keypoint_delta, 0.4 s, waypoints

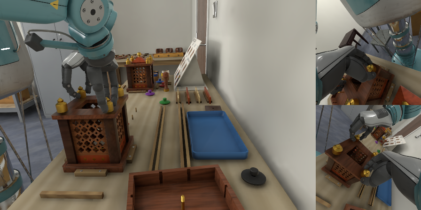R -125 154 451, 0 100 -1, 6 1 100, 27, tips 15 26 125, 24 68 125, 6 68 125. L -227 155 574, 0 100 1, 55 -1 84, 25, tips 15 -27 124, 23 -67 125, 7 -68 126. Base. Camera 1153, -2 34 94, 100 5 0

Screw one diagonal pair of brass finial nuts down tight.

R500499501536501508465501494t500500500i500500500 L498501501466500509531500486t500501500i500500500m500501500 B500500500
